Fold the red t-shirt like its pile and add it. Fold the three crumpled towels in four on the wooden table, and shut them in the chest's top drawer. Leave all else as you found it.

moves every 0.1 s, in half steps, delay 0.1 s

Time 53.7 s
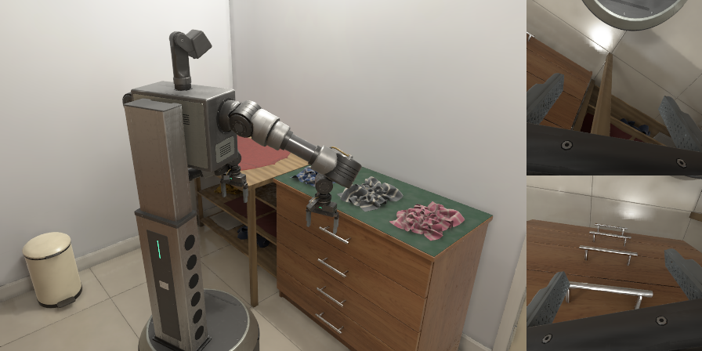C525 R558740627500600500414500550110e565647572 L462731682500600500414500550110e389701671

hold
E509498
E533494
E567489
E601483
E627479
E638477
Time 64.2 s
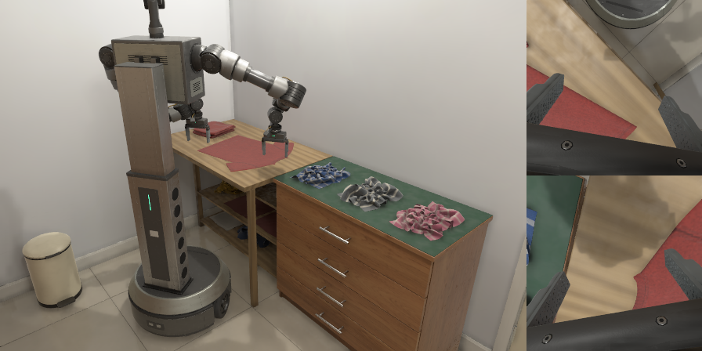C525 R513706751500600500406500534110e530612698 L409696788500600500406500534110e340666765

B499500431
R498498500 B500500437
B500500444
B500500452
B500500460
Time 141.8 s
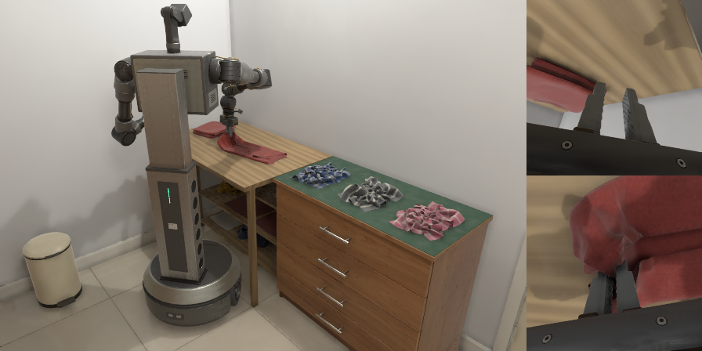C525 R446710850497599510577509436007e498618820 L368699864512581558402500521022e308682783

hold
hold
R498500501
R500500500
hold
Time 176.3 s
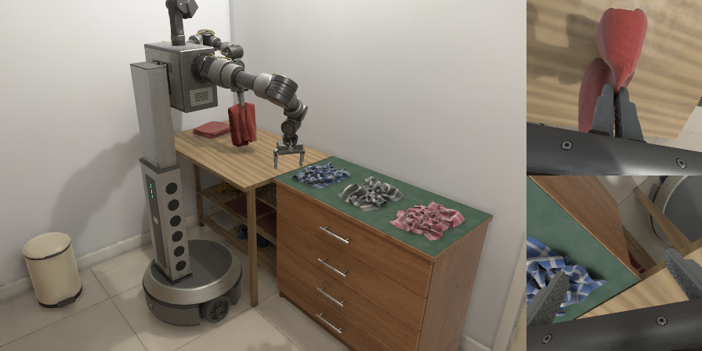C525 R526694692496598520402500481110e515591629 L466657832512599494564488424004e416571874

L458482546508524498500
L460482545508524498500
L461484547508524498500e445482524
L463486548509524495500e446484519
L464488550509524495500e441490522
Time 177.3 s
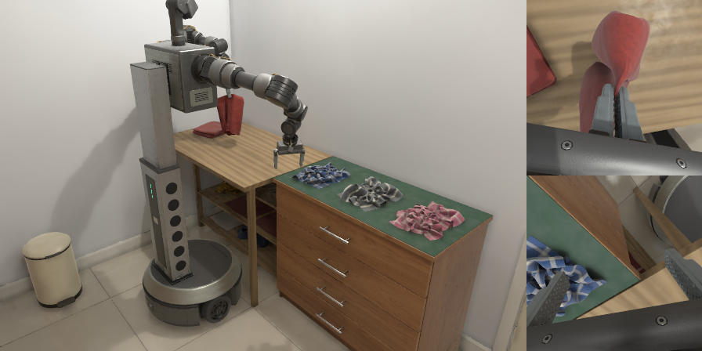C525 R526694692496598520402500481110e515591629 L447651857517599502526497403004e388565886

L470498555510522501500
L471500557508522502500
L472500559509520504500
L473500560509520504500
L477498563509520504500e463494504
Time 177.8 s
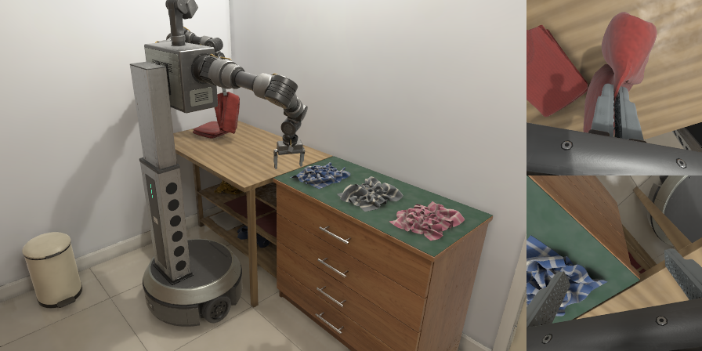C525 R526694692496598520402500481110e515591629 L440651872516599506507505400004e375566888

L478500565508522502500
L481498565508522502500
L482500567509520504500
L484500570511520503500
L486500574511520503500
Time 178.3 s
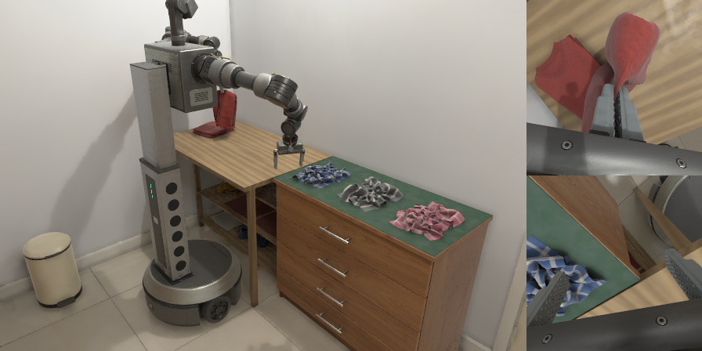C525 R526694692496598520402500481110e515591629 L435651889515598510488512401004e367567889

L487498576509520504500
L487498576509520504500
L489500579508522502500
L492500580508522502500
L494500579509520504500e504496500
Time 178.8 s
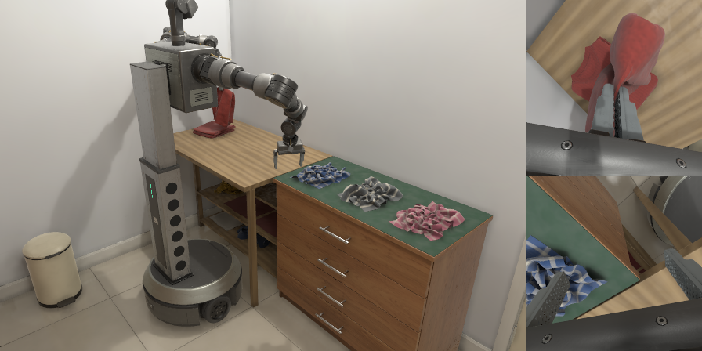C525 R526694692496598520402500481110e515591629 L431651909515598515470519406004e363568889

L495498580511520503500e509494499
L497498584511522503500e516496500
L498498585508522502500
L501498586508522502500
L500500584511520503500
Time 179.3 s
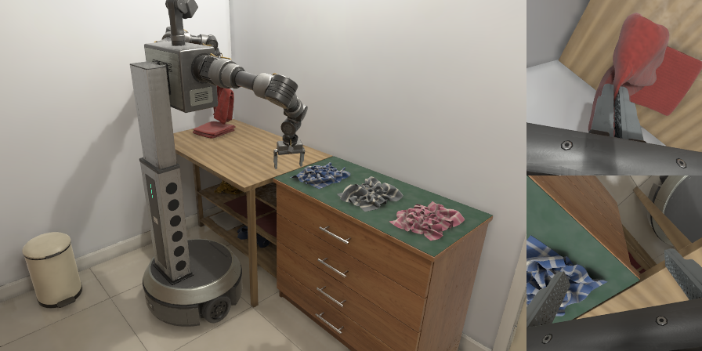C525 R526694692496598520402500481110e515591629 L431651930516597519453524415004e367567889

L502500569508516502500
L501498548505510501500
L500498523503506501500
L500498507
hold
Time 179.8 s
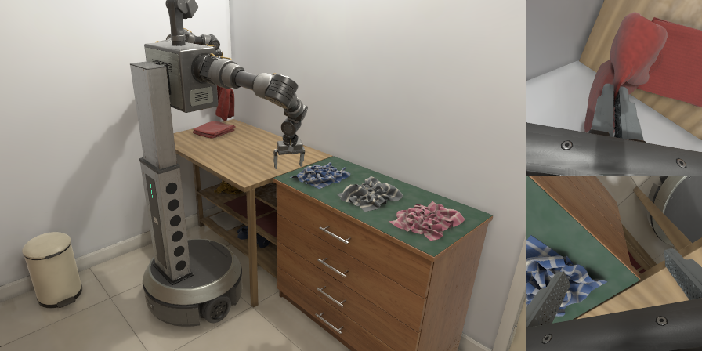C525 R526695692496598520402500481110e515591629 L431651944516596522444527422004e374569889

hold
hold
hold
hold
hold
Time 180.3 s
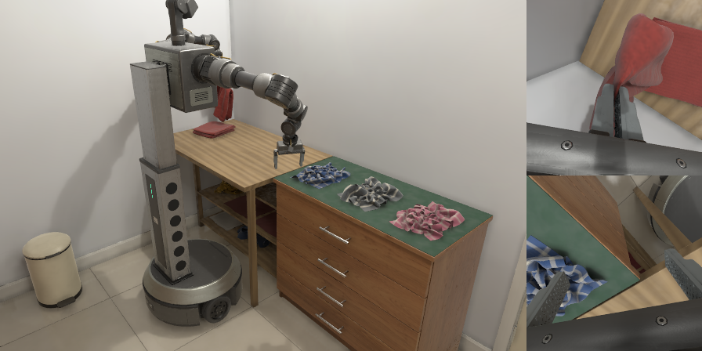C525 R526694692496598520402500481110e515591629 L431651943516596522444527422004e374569889

hold
hold
hold
hold
hold
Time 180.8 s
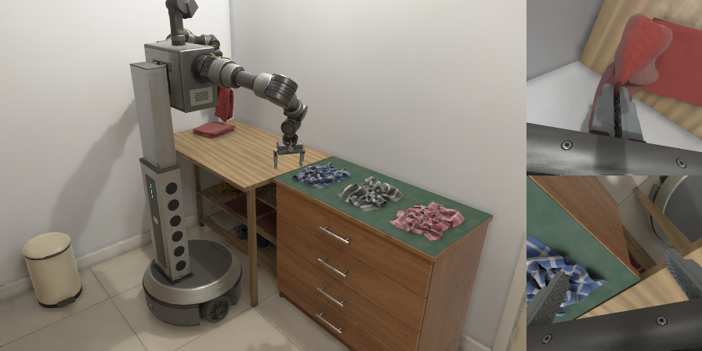C525 R526694692496598520402500481110e515591629 L431651943516596522444528422004e374569889

hold
hold
hold
hold
hold
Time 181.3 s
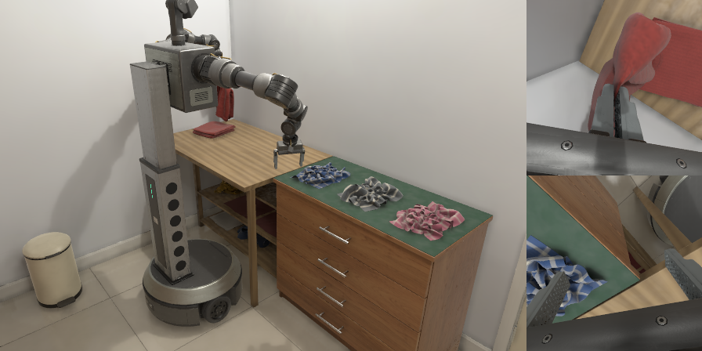C525 R526694692496598520402500481110e515591629 L431651943516596522444528422004e374569889

hold
hold
hold
hold
hold
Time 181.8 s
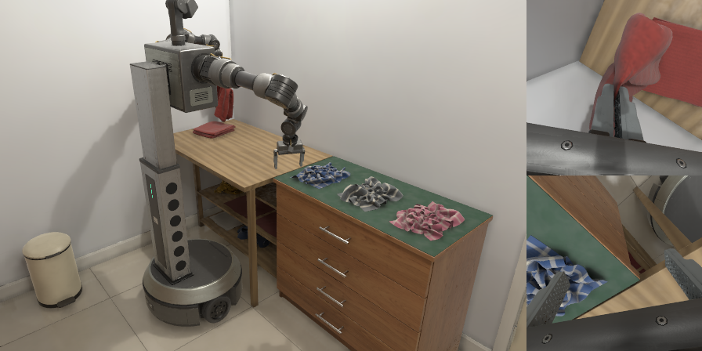C525 R526694692496598520402500481110e515591629 L431651943516596522444527422004e374569889

hold
hold
hold
hold
hold
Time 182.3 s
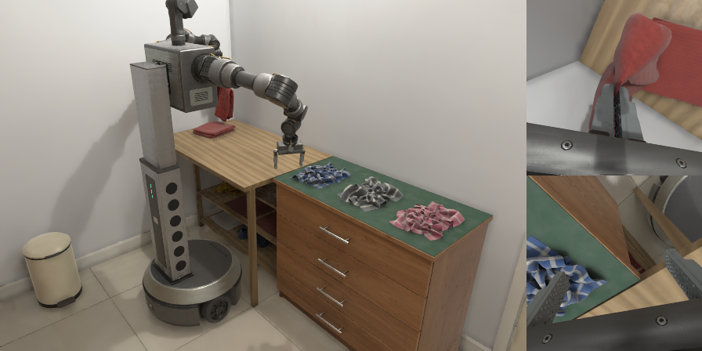C525 R526694692496598520402500481110e515591629 L431651943516596522444528422004e374569889

hold
L512500512502500499500
L523502526503500498500
L530506534506500499500
L528512530506500499500
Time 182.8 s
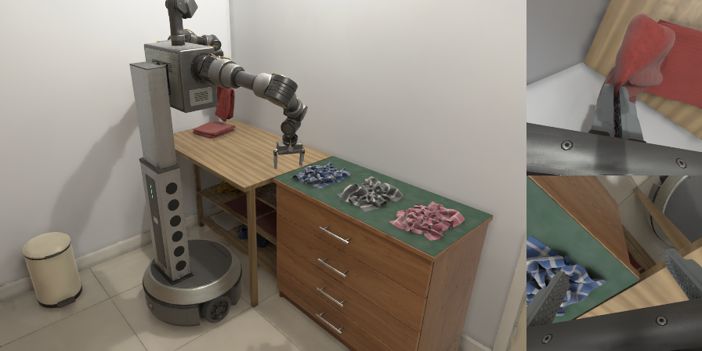C525 R526694692496598520402500481110e515591629 L434651947517596523444529422004e378569889

L517524520505500497500
L503536505505500497500
L493542497505500497500
L490542492505500497500
L488536484504500495500
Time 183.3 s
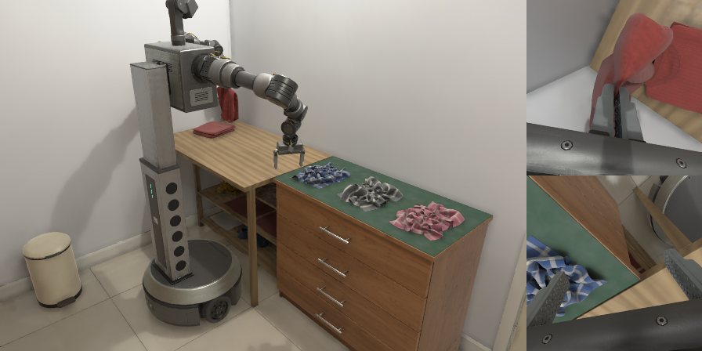C525 R526694692496598520402500481110e515591629 L436660949519594527445533424004e381575889

L483526473
L474518464503502498500
L468514459
L466516455502500499500
L469518456501500497500
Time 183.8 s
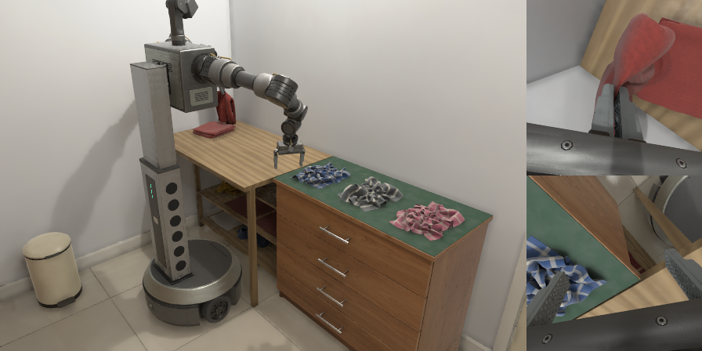C525 R526694692496598520402500481110e515591629 L430666941521593530445537425004e369577890

L472520461502500496500
L474522464503500498500
L476522463505500497500
L476524463
L475524466504500495500
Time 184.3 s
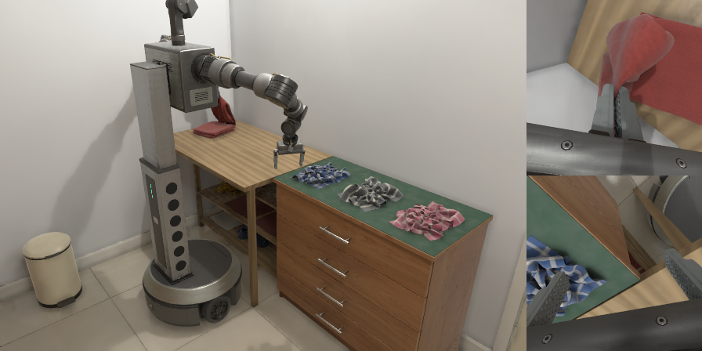C525 R526695692496598520402500481110e515591629 L423671931523591533446540426004e356579890

L476526468
L473528467505500497500
L477526470505500497500
L482522474
L487516482502500499500
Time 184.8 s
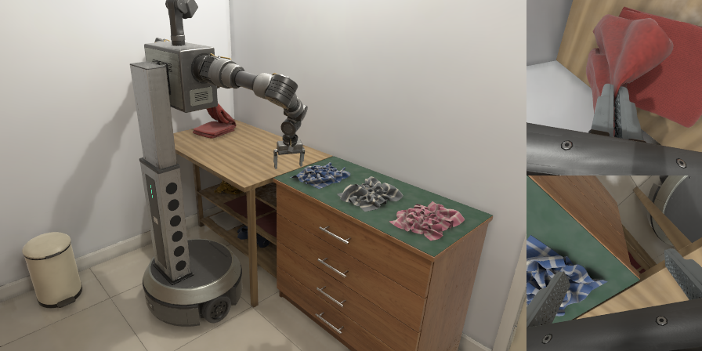C525 R526694692496598520402500481110e515591629 L417678923526589536448545427004e347583889

L495508491
hold
hold
hold
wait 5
Le490514499
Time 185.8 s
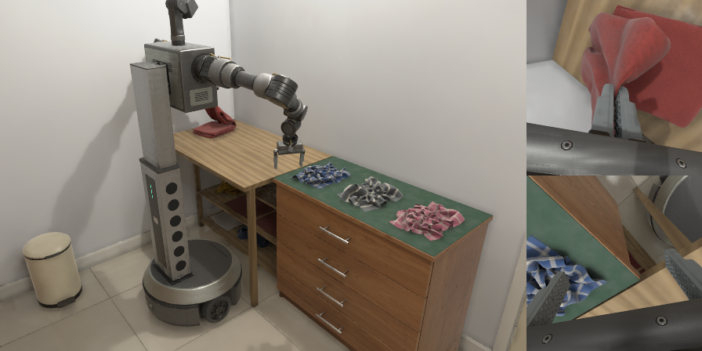C525 R526694692496598520402500481110e515591629 L416680921526589537448545428004e345584889

Le484528496
Le478536495
L498500501502500499500e484534493
Le484534493
Le489534493
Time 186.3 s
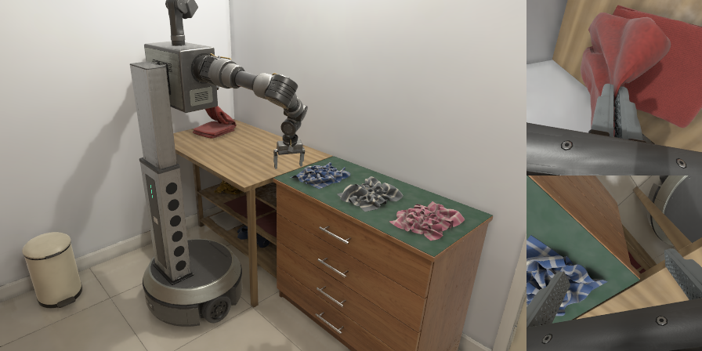C525 R526694692496598520402500481110e515591629 L416680921526589537448545428004e342590887

Le489532493
Le491528494
Le493532492
Le493532492
Le495534491
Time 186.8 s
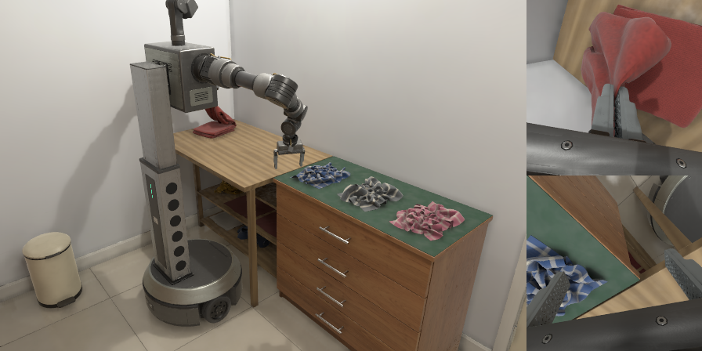C525 R526695692496598520402500481110e515591629 L416680921526589537448546428004e339599886

Le495534491
Le497536490
Le496538489
Le500538488
Le500538488
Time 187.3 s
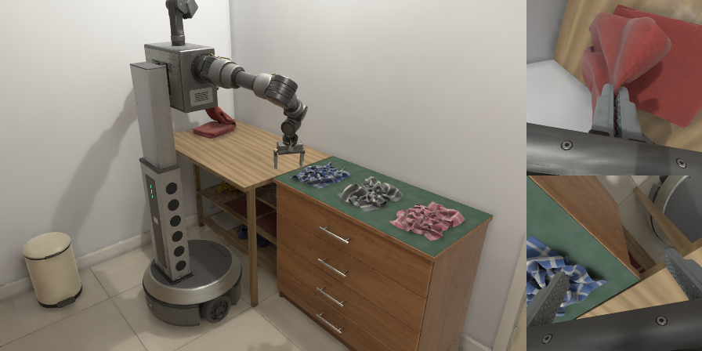C525 R526694692496598520402500481110e515591629 L416680921526589537448546428004e338608883

Le502540487
Le505546485
Le509550483
Le512552481
Le514550480
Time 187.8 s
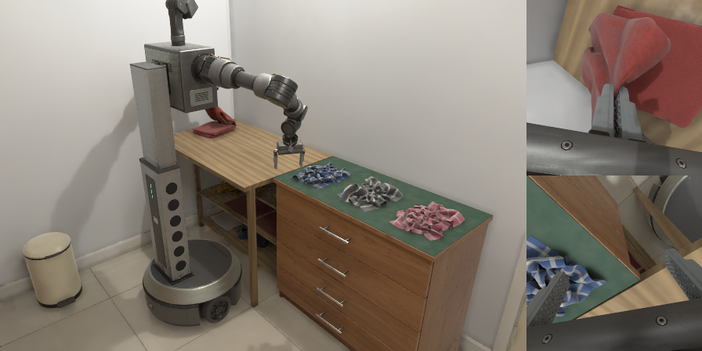C525 R526695692496598520402500481110e515591629 L416680921526589537448546428004e339619880

hold
hold
L500498500
hold
hold
hold
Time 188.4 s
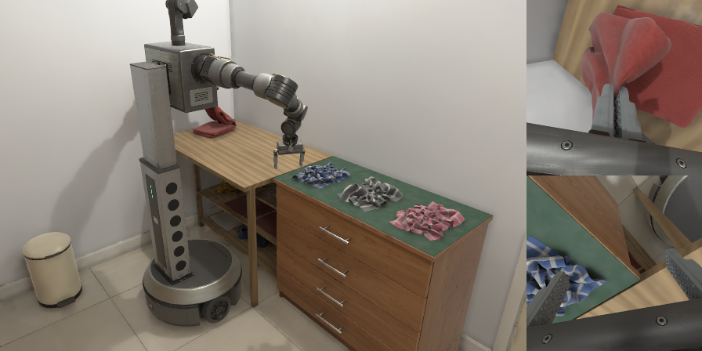C525 R526694692496598520402500481110e515591629 L416680921526589537448546428004e340625877

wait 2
L495508491502502499500
L488518484503502498500e471492494
L481526476505500497500e459492490
L478530471504500495500
L478534467504500495500
L478536467506502494500
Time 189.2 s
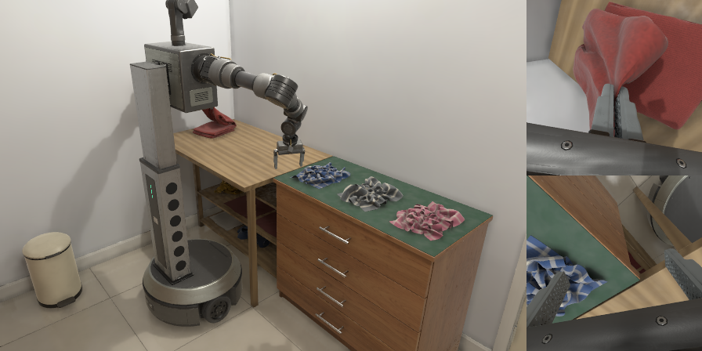C525 R526694692496598520402500481110e515591629 L413685917528587540449549429004e333624875

L477534470507502496500
L477534470507500496500
L483526475
L487518482502500496500
L493510492
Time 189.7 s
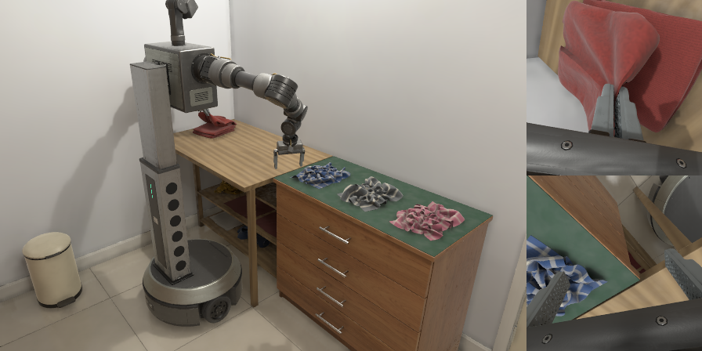C525 R526694692496598520402500481110e515591629 L407693909531584544450554432004e323625870

L498504497
hold
hold
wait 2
L497508495502500499500
L494518490503500498500
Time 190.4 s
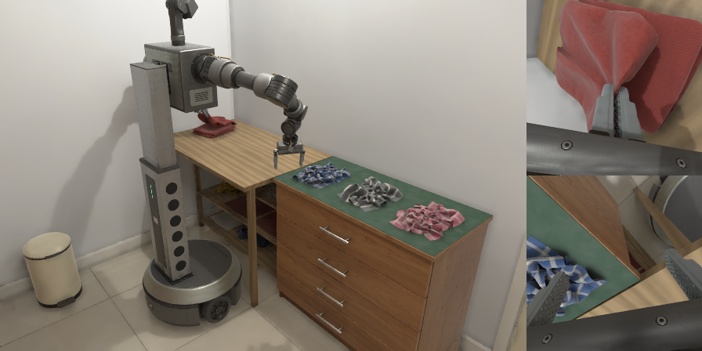C525 R526694692496598520402500481110e515591629 L406694908532584544451554432004e321625869

L488528484505500497500
L486532480507500496500e476500484
L487534478509500495500e486476504
L489530481509500495500e499452526
L488528484507500496500e513446537
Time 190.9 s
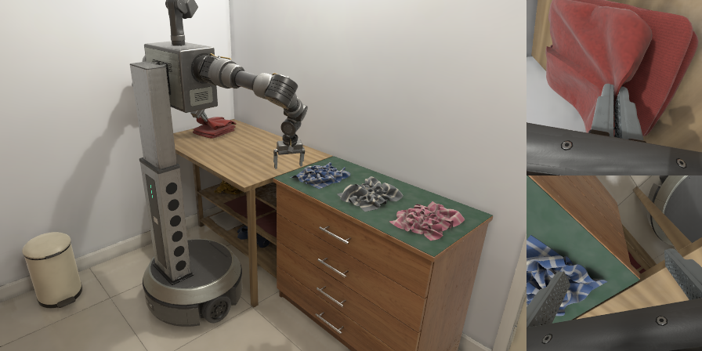C525 R526694692496598520402500481110e515591629 L404701904534581548452559434004e317624867

L489526486504500495500e521454534
L488524484504500495500e526464531
L487522487e527474526
L487520487503500498500e527482521
L490514492e520490514
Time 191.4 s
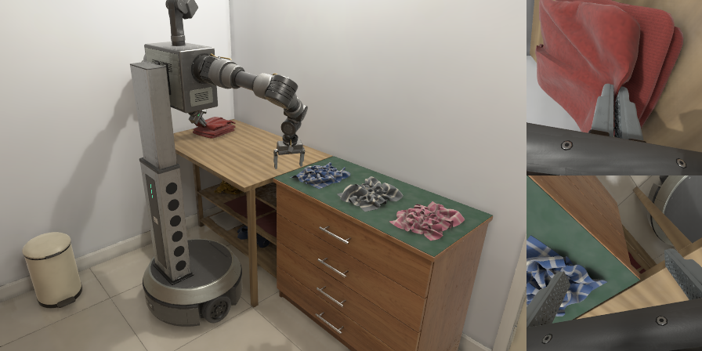C525 R526695692496598520402500481110e515591629 L401708901537577552455564437004e323613875

hold
hold
L498502497
hold
hold
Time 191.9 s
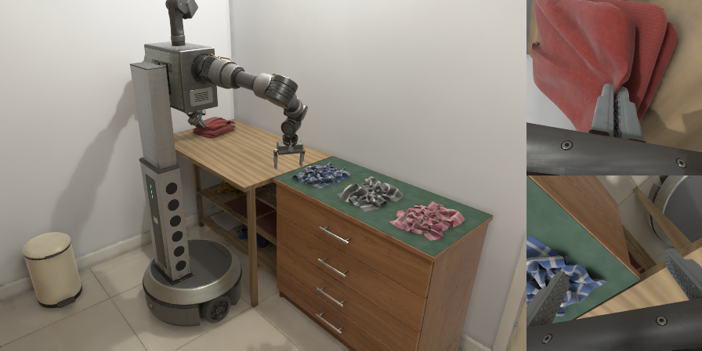C525 R526694692496598520402500481110e515591629 L400709900538577552455564438004e325612877

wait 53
L498502497
L497504490
L496508486499498498500
L495510484499496498500
L495512484499496498500e507506500
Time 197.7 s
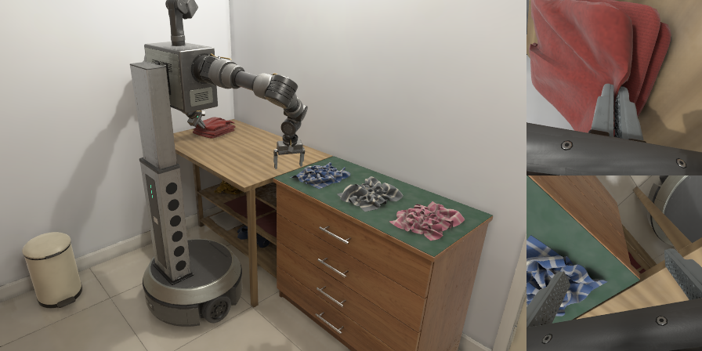C525 R526694692496598520402500481110e515591629 L400710898538577552456564437004e325613877

L495510484499496498500
L497508488
L497508490497498499500
hold
L499500498
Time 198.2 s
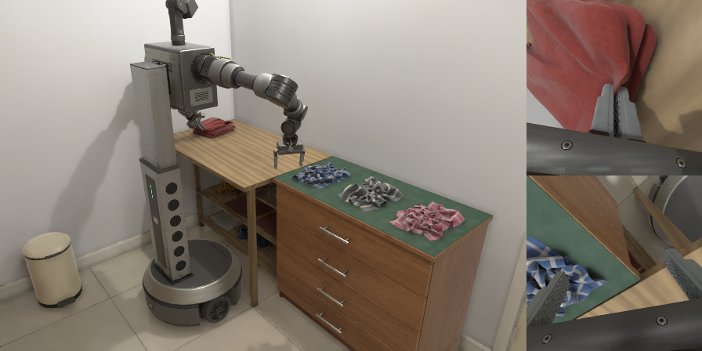C525 R526695692496598520402500481110e515591629 L399713895537577552459564435004e326614876

L499500498
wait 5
L500500500499500498510
L499498498499500498507
L499498498501498497500
L499496498
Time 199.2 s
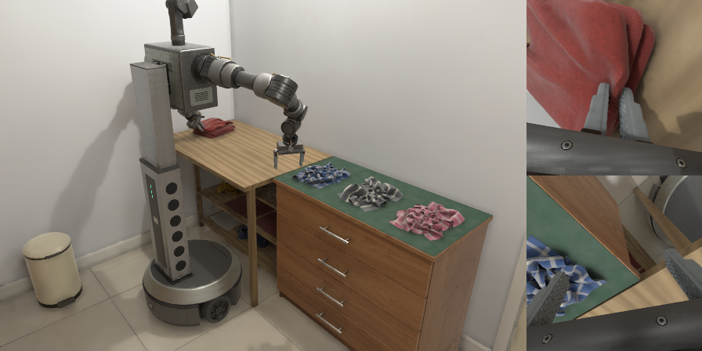C525 R526694692496598520402500481110e515591629 L398713894538577552459564435014e326614876

L499498498499498498505
L497496499
hold
hold
hold
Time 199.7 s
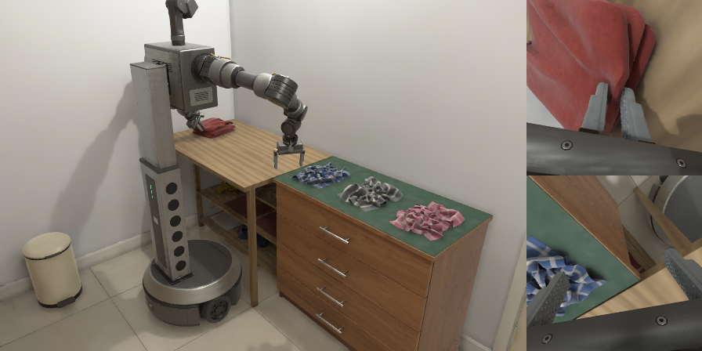C525 R526694692496598520402500481110e515591629 L398712894538577552461564434016e325614876

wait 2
L499494494499498498500
L496488489496496498500
L493484488496494498500
L493484488496494498503
L492486486496496498500
L493486488496496498500
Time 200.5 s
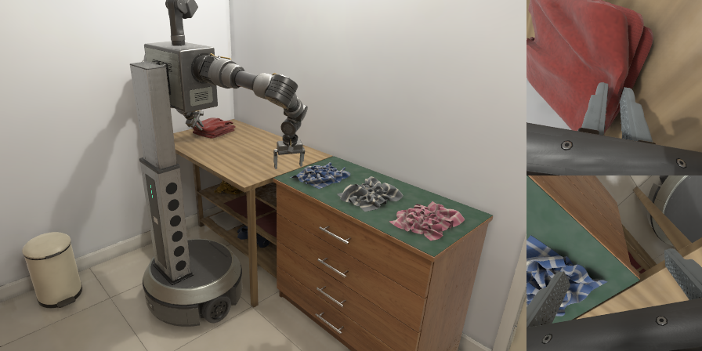C525 R526694692496598520402500481110e515591629 L397709892537577552464563431016e323612876

hold
L499496498
hold
L500500500
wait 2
L501492497496492498500
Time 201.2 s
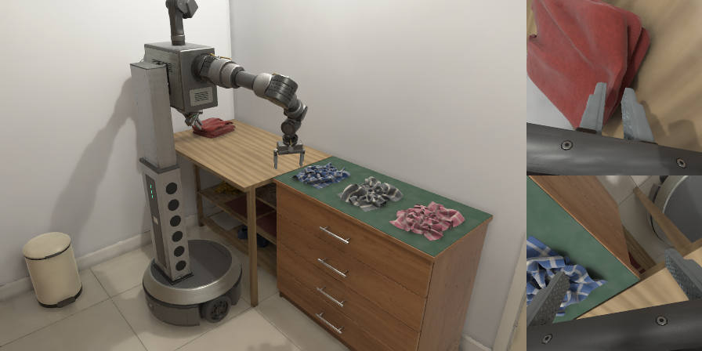C525 R526694692496598520402500481110e515591629 L396707890537578551466562430019e322611876

L502484496490484495503
L505476497485476490500
L506470499481472488505
L507470496481470488500
L507470496481470488500
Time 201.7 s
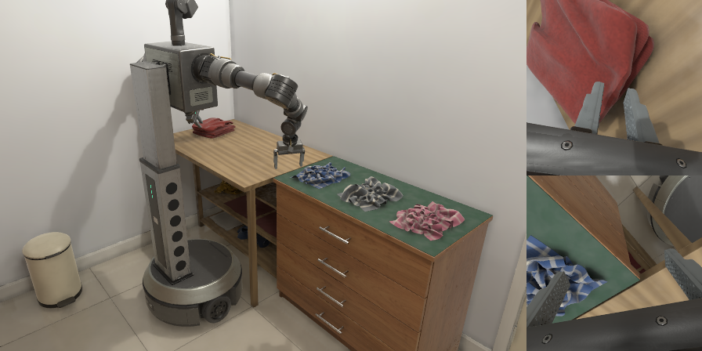C525 R526694692496598520402500481110e515591629 L397703889534580549481557420025e322607877

L509472495481470488500
L509472495479468489505
L510474497479468489500
L510476497481470488505
L511478498482468490500
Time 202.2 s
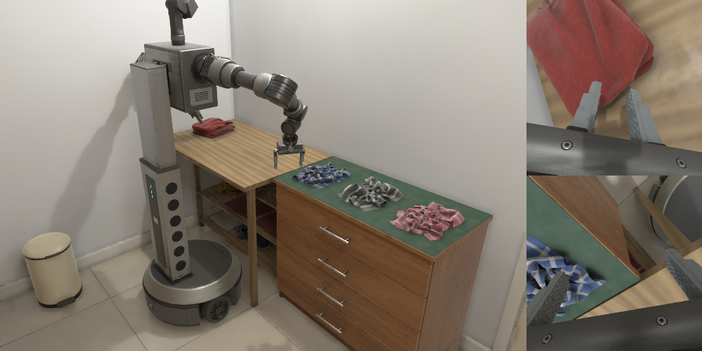C525 R526694692496598520402500481110e515591629 L399696888530585543510542410030e323603878

L512478500482468490505
L515478505483466491500
L518480510483466491506
L521480515485466490500e533492515
L523480519485466490506e532494514
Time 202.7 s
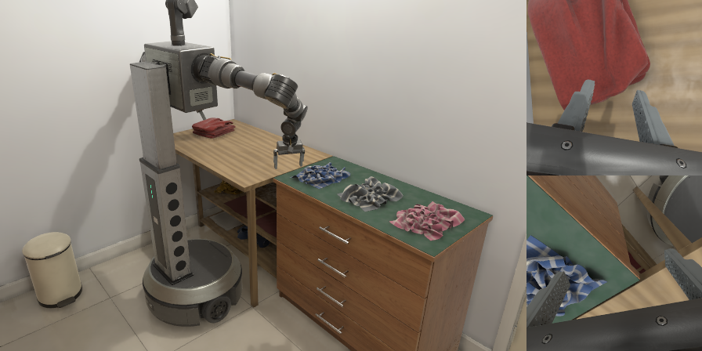C525 R526694692496598520402500481110e515591629 L403690889527589538539526412046e328602881

L527480521485466490500
L528482523483464491506
L530484526484466493500
L531484528486468492500
L527488521489474493500
